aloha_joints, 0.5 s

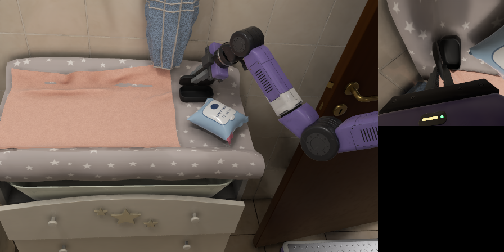R joints 27 39 24 83 -10 -84 -61, 847 -481 260, 43 -37 -82, -5 90 -43, 12. Torso joints 491. Camera 1051 519 1092, -14 -68 -72, -99 9 11
[0.464, 0.680, 0.427, 1.445, -0.169, -1.471, -1.068, 0.11, 0.491]

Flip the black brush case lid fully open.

[0.616, 0.955, 0.515, 1.024, -0.086, -1.646, -1.071, 0.09, 0.491]
